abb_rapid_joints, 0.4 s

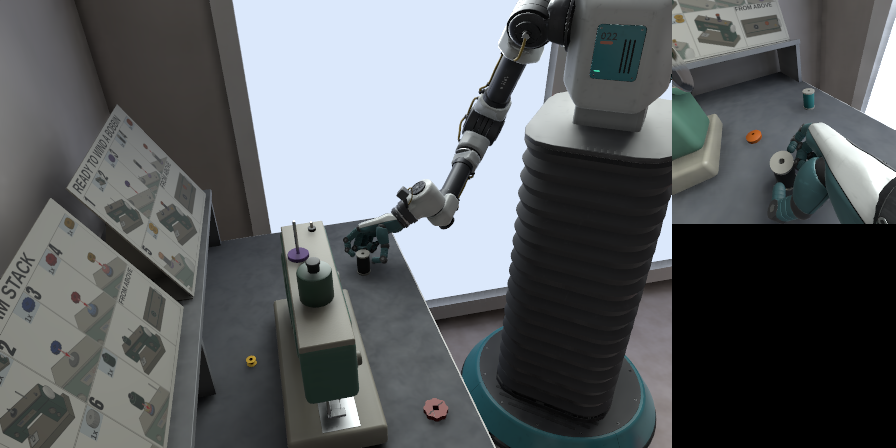R joints -22 22 91 -40 -42 143, 368 -445 34, 71 2 -71, 3 -100 0, 29, tips 15 16 107, 16 77 108, 6 43 74, -10 40 66, -21 39 60. Torso joints 384. Base. Camera 1271 120 813, -69 -49 -53, -53 84 -8
MoveAbsJ [-21.5,22.0,91.1,-40.3,-41.7,143.4], vmax, fine, tool0;
g_MoveTo 29.5;
Set_thumb [15.5,15.9,107.4];
Set_index [15.9,77.5,107.7];
Set_middle [6.1,43.2,73.8];
Set_ring [-9.6,39.8,66.1];
Set_little [-21.4,39.3,59.9];
Set_torso [383.7];
Set_base [0.0,0.0,0.0];

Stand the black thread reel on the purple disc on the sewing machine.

g_MoveTo 19.4;
Set_thumb [16.1,22.7,106.7];
Set_index [16.7,68.8,107.7];
Set_middle [6.1,43.3,73.9];
Set_ring [-9.6,39.9,65.4];
Set_little [-21.2,39.3,59.9];
Set_base [0.0,-0.1,0.0];
